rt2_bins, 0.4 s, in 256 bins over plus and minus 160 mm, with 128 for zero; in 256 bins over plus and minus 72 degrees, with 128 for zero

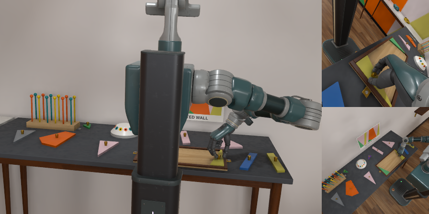R 376 -204 36, 3 -5 -100, -36 93 -6, 18, tips 19 29 126, 19 63 124, 4 62 122, -9 33 67, -20 34 61. Base. Camera -1041 -143 569, 96 14 -23, 15 -99 4

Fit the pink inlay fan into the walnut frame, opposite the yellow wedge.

0 128 128 128 128 128 128 188 127 128 127 129 131 129 128 131 129 128 128 128 128 128 128 128 128 128
